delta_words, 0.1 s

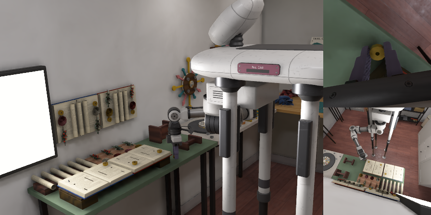R 40 689 1668, 0 100 0, 17 0 -99, 23. Base. Camera 723, -1 25 97, 100 5 0

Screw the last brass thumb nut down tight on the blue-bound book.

R left 3 up 45 near 2 ccw 1 close 23 B500500500
